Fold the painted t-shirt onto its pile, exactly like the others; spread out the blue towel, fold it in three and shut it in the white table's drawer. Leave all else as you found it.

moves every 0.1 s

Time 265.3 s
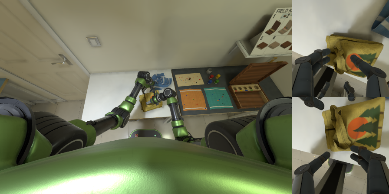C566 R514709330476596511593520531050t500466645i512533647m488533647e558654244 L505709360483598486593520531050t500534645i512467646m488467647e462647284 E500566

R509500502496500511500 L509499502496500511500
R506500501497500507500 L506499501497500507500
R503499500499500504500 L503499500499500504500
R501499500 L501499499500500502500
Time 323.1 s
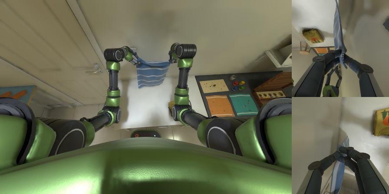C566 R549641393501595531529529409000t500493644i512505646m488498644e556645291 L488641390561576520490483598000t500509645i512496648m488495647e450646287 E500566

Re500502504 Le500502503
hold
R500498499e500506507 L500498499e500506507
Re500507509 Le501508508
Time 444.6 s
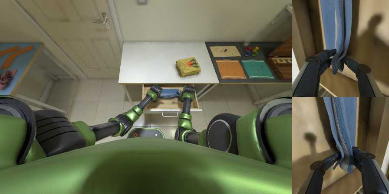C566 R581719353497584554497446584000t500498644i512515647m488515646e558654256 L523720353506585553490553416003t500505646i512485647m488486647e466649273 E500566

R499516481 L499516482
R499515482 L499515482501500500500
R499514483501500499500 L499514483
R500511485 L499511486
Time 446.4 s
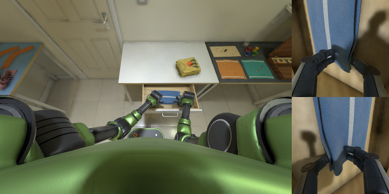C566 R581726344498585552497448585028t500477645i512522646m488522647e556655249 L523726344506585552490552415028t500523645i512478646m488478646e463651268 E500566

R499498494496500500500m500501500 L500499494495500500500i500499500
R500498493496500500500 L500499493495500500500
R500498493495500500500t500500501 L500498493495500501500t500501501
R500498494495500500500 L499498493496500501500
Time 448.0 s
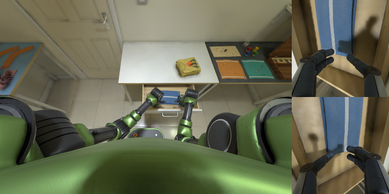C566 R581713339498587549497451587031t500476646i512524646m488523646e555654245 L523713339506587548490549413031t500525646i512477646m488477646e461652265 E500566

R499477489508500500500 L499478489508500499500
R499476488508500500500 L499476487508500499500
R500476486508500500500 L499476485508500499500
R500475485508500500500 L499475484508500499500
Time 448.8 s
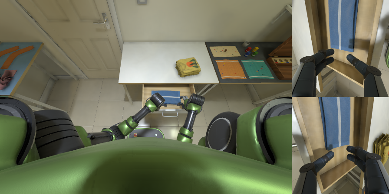C566 R581699332498579561497439579031t500476646i512524646m488523646e549653233 L523699332507579561491561422031t500525646i512477646m488477646e454654257 E500566

hold
hold
hold
hold
L500499496t500494500i500504500m500504500
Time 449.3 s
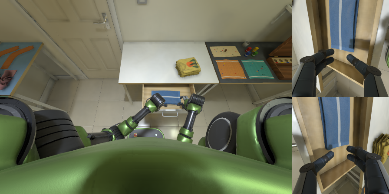C566 R581699332498579561497439579031t500476646i512524646m488523646e549653232 L523699332507579561491562422031t500525646i512477646m488477646e454654256 E500566

L501499492
L504498485501501500500t500494500i500504500m500504500
L507498477t500494500i500504500m500504500
L510498469502501500500t500494500i500504500m500504500
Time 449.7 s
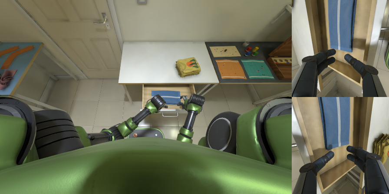C566 R581699332498579561497439579031t500476646i512524646m488523646e549653232 L524699328508578562491562422020t500518646i512481646m488481646e453654255 E500566

L511498463503501500500t500494500i500504500m500504500
L511498461503502499500t500494500i500504500m500504500
L509499462503502499500t500494500i500504500m500504500
L507499466503502499500t500494500i500504500m500504500
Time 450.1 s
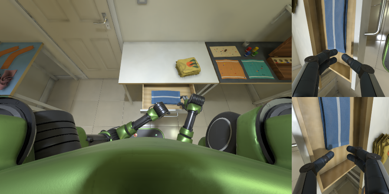C566 R581699332498579561497439579031t500476646i512524646m488523646e549653233 L527699318508577564490564424010t500512646i512485646m488485646e450655252 E500566

L504501470504502499500t500494500i500505500m500504500
L502508474504501499500i500505500m500505500
L500517476i500505500m500505500
L499528479503500500500i500505500m500505500
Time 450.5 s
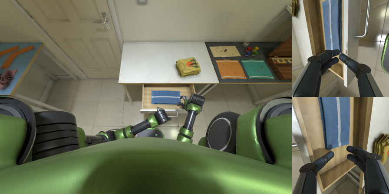C566 R581699332498579561497439579031t500476646i512524646m488523646e549653233 L529700309510574567489567427000t500505646i512490646m488489646e446655250 E500566

L498536482503500500500i500505500m500505500
L499538487504500499500t500499499i500501500m500501500
L499537491t500493496i500505498m500505498
L499533497503500499500t500487492i500509495m500509495
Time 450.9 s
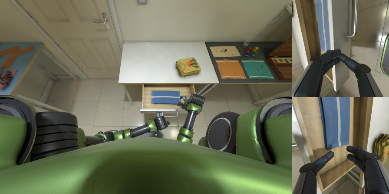C566 R581699332498579561497439579031t500476646i512524646m488523646e549653233 L529712304510571570490570430000t500504645i512494646m488494646e444655249 E500566

L499529501t500477485i500518490m500518490
L499525505502501499500t500483490i500514493m500514493
L500521507502501499500t500491496i500508497m500508497
L499515509503501499500t500498499i500502499m500502499
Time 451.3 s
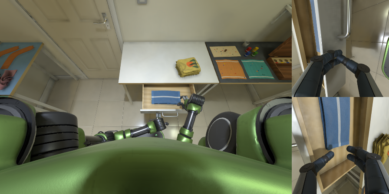C566 R581699332498579561497439579031t500476646i512524646m488523646e549653233 L529720305511569571490572432000t500500643i512496645m488496645e444655249 E500566

L499510511504500500500t500503502i500498501m500498501
L499506514504500500500t500502501
L500503517505500499500
L500502520505500499500t500501500
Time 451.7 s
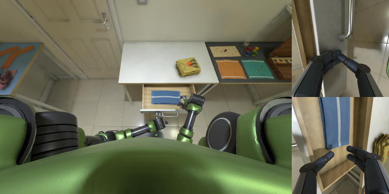C566 R581699332498579561497438579031t500476646i512524646m488523646e549653233 L529723309511566574490575435000t500503644i512494646m488496645e445655250 E500566

L499502525506500499500
R500500500 L499503530506500499500m500496501
L499503534506500499500
L499504536506500499500i500501499
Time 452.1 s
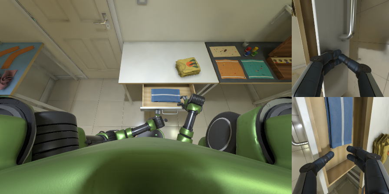C565 R581699333498579562497438579031t500476646i512524646m488523646e549653233 L529723316512560579491580440000t500504644i512494646m488498644e447655251 E500566

L499504538506500499500i500501500
L499504539506500498500m500495502
L499503540506500498500t500500499i500501500
L499503541507500498500
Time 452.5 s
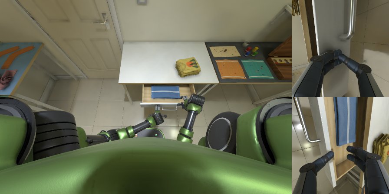C565 R582699333498579562497438579031t500476646i512524646m488523646e549653233 L528724327512554583492584446000t500505644i512495646m488498643e449655252 E500566

L499503541507500499500
L499503540507501499500m500494503
L499502540507501499500
L499502538506501499500m500493503
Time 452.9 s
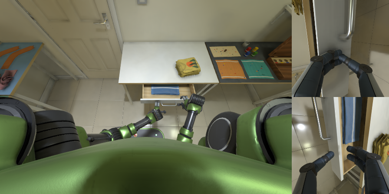C565 R582699332498579562497438579031t500476646i512524646m488523646e549653233 L528724338513548587493588453000t500505644i512496646m488499643e453654255 E500566

L499503537506500499500t500499500
L499503536506500499500t500501500
L499503535506500499500t500501500
L500502534506500499500
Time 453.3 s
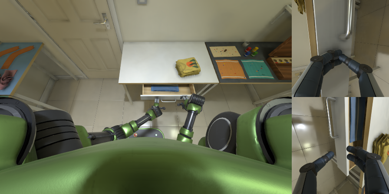C565 R582699332498579562497438579031t500476646i512524646m488523646e549653233 L528725348513542590493591459000t500506644i512496645m488498643e457654258 E500566

L500502533505500499500
L500502533505500498500
L500503533505501498500
L499503533506501499500
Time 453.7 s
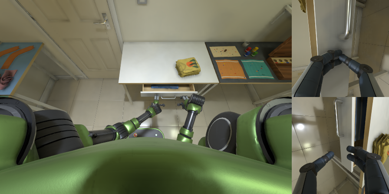C565 R582699332498579562497438579031t500476646i512524646m488523646e549653233 L528725357514536592495593464000t500506643i512496645m488498643e461653262 E500566

L499503533506501499500
L499502532505500499500
L500502532505500499500
L500502531505500499500
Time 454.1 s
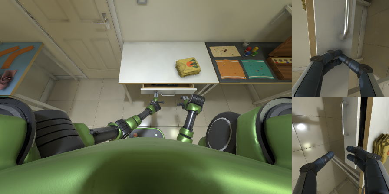C565 R581699332498579562497438579031t500476646i512524646m488523646e549653233 L528726365514530594495595470000t500506644i512496645m488498642e465651267 E500566

L500502531505500499500t500499500
L500502530506500499500
L500502530506500498500
L500502529505500498500t500495498i500502499m500497502
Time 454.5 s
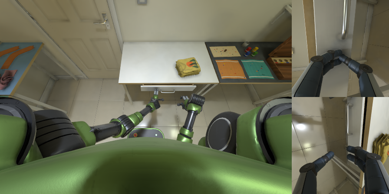C565 R582699332498579562497438579031t500476646i512524646m488523646e549653233 L528727373514524596496597476000t500505644i512496645m488497643e469649273 E500566

L500501528505500499500t500486493i500510496m500506499
L499501526504500499500t500477486i500517491m500513495
L500500523504500499500m500513494
L500499518503501499500t500479487
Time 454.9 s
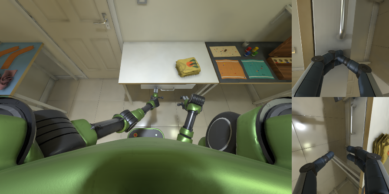C565 R581699332498579561497438579031t500476646i512524646m488523646e549653233 L528728380514520597497598481000t500501642i512498644m488499642e474645280 E500566

L500498514t500480488m500512495
hold
hold
Lt500480489m500513495
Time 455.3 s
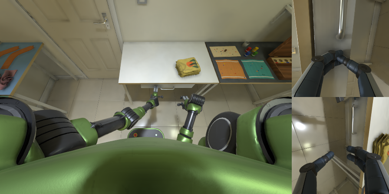C565 R581699332498579562497438579031t500476646i512524646m488523646e549653233 L528728382515518597497598482000t500500642i512498644m488499642e476644283 E500566

hold
L500497505501500499500
Lt500480488
Lm500513494
hold
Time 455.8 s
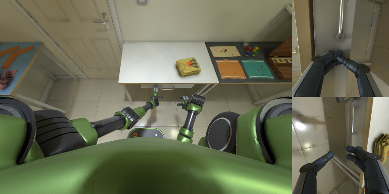C565 R581699332498579561497438579031t500476646i512524646m488523646e549653233 L528728382515518597497598482000t500500642i512498644m488499643e476644283 E500566

hold
L500497507
L500497508
L500497511500500500500
L500497513
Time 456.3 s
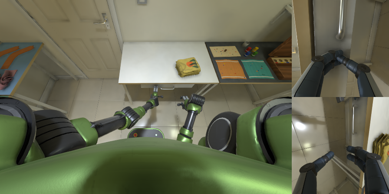C565 R581699332498579562497438579031t500476646i512524646m488523646e549653233 L528728383515518597497598482000t500500642i512498644m488499643e477643284 E500566

L500496515
L500496516
L500496517499500500500
L500497517
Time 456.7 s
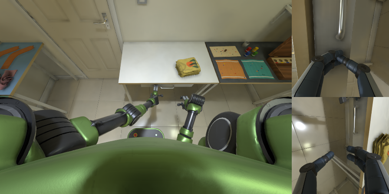C565 R581699332498579561497438579031t500476646i512524646m488523646e549653233 L528728386515519597497598482000t500500642i512498644m488499643e479640288 E500566

L500496515
L500496512
hold
hold
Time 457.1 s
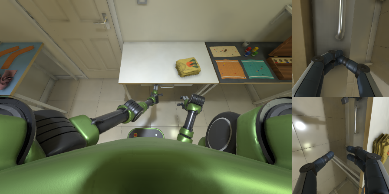C565 R581699332498579562497438579031t500476646i512524646m488523646e549653233 L528728388514520597497598481000t500499642i512498645m488499643e482637293 E500566

hold
hold
Rt500496500i500504500m500504500 L500496506
Rt500487500i500512500m500513500 L500496503
Rt500479500i500520500m500521500 L500495496
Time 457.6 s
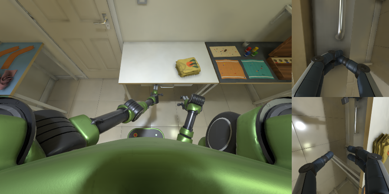C565 R581699332498579562497438579038t500472646i512527646m488527647e549653233 L528728388514520597497598481000t500499642i512498644m488499643e482637292 E500566

Rt500474500i500526500m500526500 L500495488500500499500
Rt500473500i500528500m500528500 L500495477
Rt500472499i500524500m500528499 L499496467499500500500
Rt500479500i500521500m500521500 L498494461m500514493
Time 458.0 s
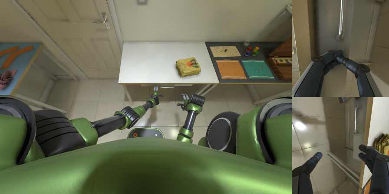C566 R581699332498579561497439579101t500440646i512558647m488559647e549652232 L528727382514520597497598480000t500499642i512498645m488499643e475644281 E500566

Rt500487500 L498493460499501500500
Rt500493500i500510500m500508500 L497493461498500500500
L497493463t500482488i500514492m500513493
Ri500503500 L496491464497500500500t500501501i500496502m500495503
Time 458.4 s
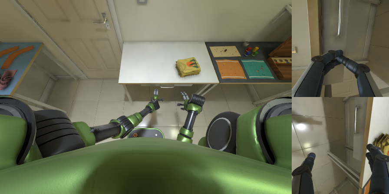C566 R582699332498579561497439579126t500426646i512573647m488574647e549652232 L528725370514522596497598478000t500499642i512498645m488498644e467650270 E500566

L495490464497500500500t500537510i500459508m500463509
L491486464495499501500t500572504i500435504m500439506
L486482464494499501500t500568502i500444502m500443503
L481477465493499501500t500545494i500458494m500457495
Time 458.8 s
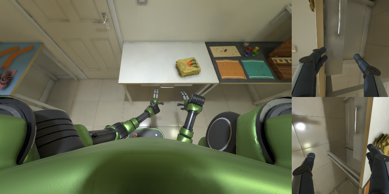C566 R581699332498579561497439579126t500425646i512574647m488574647e549652232 L526722360514526596496597474070t500544652i512455653m488459653e458653260 E500566

L478474466492499501500t500519494m500477494
L476472469492498501500t500507497
L475472471492498501500i500496498
L476473474493498501500i500499499
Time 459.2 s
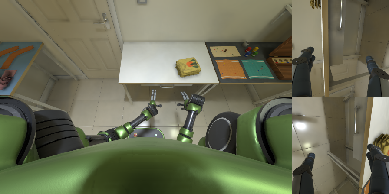C566 R582699332498579561497439579126t500425646i512574647m488574647e549653232 L518713349512536593496593465126t500575646i512426647m488427647e448655251 E500566

L478474477493499501500
L480476481493499501500
L481477483493499501500
L482478484494498501500
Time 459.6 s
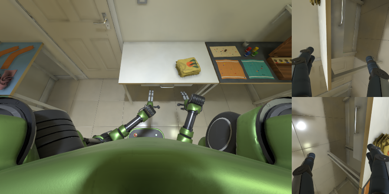C566 R582699332498579561497439579126t500425646i512574647m488574647e549653233 L513707343511542590495591458126t500575645i512426647m488426647e441654245 E500566

L483479485494498501500
L484480486494498501500
L484480488494498500500
L485481490494499500500
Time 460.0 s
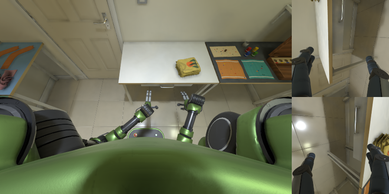C566 R582699332498579561497439579126t500425646i512574647m488574647e549653233 L507700338508549587495587451126t500575645i512426647m488426647e437654242 E500566

L486482491495499500500
L488484494495499501500
L490487495496499501500
L493490497497499501500
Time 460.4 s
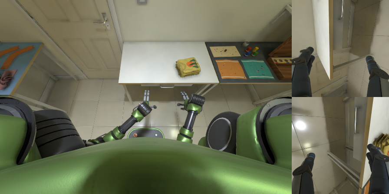C566 R582699332498579561497439579126t500425646i512574647m488574647e549653233 L503695336507554584495584446126t500575645i512426647m488426647e436653240 E500566

L495493498
hold
L498498500
hold
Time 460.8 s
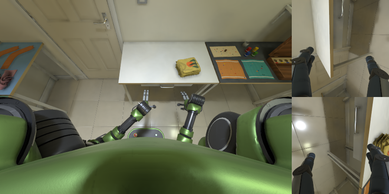C566 R582699332498579561497439579126t500425646i512574647m488574647e549653233 L501693335507556583495583444126t500575645i512426647m488426647e436653240 E500566

hold
hold
hold
hold
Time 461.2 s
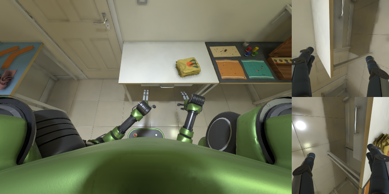C566 R582699332498579561497439579126t500425646i512574647m488574647e549653233 L501693335507556583495583445126t500575645i512426647m488426647e436653240 E500566

hold
R500500499
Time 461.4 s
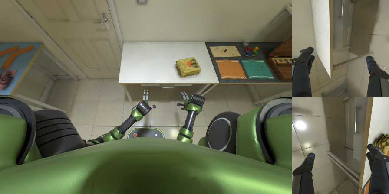C566 R582699332498579561497439579126t500425646i512574647m488574647e549653233 L501693335507556583495583445126t500575645i512426647m488426647e436653240 E500566

hold
hold
hold
hold
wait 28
done
